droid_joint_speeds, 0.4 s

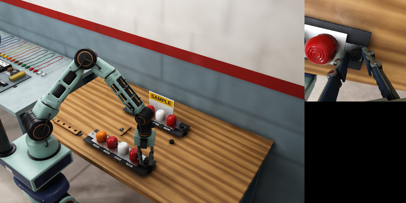R joints 16 43 -42 109 41 44 70, 339 -351 65, -1 -1 -100, 48 -88 0, 35. Torso joints 440. Base. Camera -475 -1001 1190, 65 48 -59, 59 -81 -1

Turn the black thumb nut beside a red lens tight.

[0.35, -0.16, 0.47, 0.00, -0.46, -0.16, -1.66, 0.75, 0.000, 0.000, 0.000, 0.000]
